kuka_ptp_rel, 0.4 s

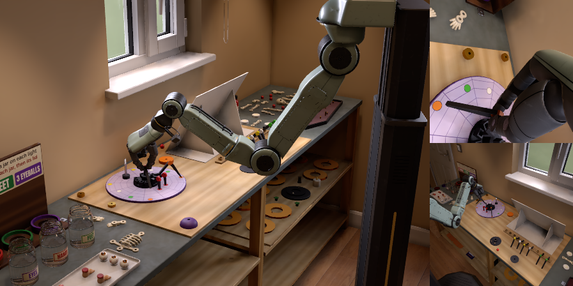R joints 0 25 101 -8 -90 -24, 698 -32 123, 0 -36 -93, 97 24 -10, 0, tips 20 43 148, 23 65 150, 8 54 76, -14 52 67. Torso joints 584. Base. Camera 281 1857 979, 9 -92 -37, -100 -10 1

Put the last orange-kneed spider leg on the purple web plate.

PTP_REL {A1 -0.03, A2 -0.72, A3 -0.92, A4 -0.02, A5 1.61, A6 0.27}
